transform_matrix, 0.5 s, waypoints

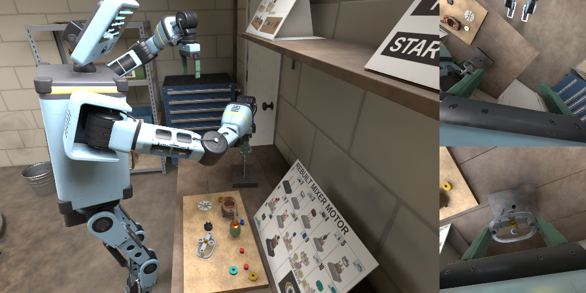R 569 -212 999, 0 0 -100, 54 84 0, 87. L 432 11 1317, 0 0 -100, 0 100 0, 110. Base. Camera -54 -992 1547, 46 74 -48, 84 -54 -2
right matrix: -0.844 0.537 -0.001 0.569 0.537 0.844 -0.003 -0.212 0.000 -0.003 -1.000 0.999; gripper: 0.087
left matrix: -1.000 0.000 -0.002 0.432 0.000 1.000 0.000 0.011 0.002 0.000 -1.000 1.317; gripper: 0.110
base: 0.000 0.000 0.000

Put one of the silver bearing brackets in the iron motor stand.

right matrix: -0.848 0.530 -0.002 0.570 0.530 0.848 -0.003 -0.208 0.000 -0.003 -1.000 0.988; gripper: 0.074
